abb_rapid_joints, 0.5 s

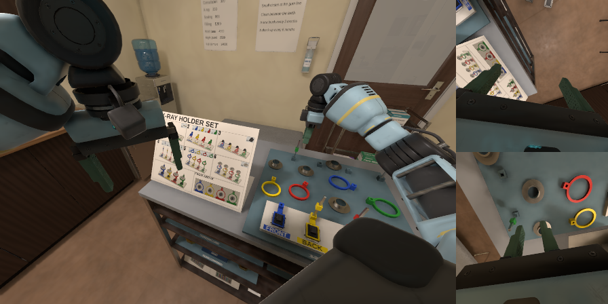R joints 98 63 -49 66 73 -111 -43, 515 -573 1033, -1 2 -100, -66 75 2, 30. L joints 123 9 -66 91 100 -115 86, 432 4 1161, 0 0 -100, 0 100 0, 110. Torso joints 433. Base. Camera 178 -40 1359, 72 -37 -59, -45 -89 0
T_ROB_R: MoveAbsJ [98.2,62.7,-49.4,66.4,73.2,-111.4,-42.9], vmax, fine, tool0;
T_ROB_R: g_MoveTo 30.0;
T_ROB_L: MoveAbsJ [123.2,9.2,-66.0,90.7,100.5,-115.0,85.9], vmax, fine, tool0;
T_ROB_L: g_MoveTo 110.0;
Set_torso [432.7];
Set_base [0.0,0.0,0.0];

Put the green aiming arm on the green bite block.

T_ROB_R: MoveAbsJ [102.4,52.1,-52.8,41.3,64.2,-102.7,-57.0], vmax, fine, tool0;
T_ROB_L: MoveAbsJ [123.3,9.1,-65.9,90.7,100.6,-115.0,86.0], vmax, fine, tool0;
Set_base [0.0,-0.1,0.0];
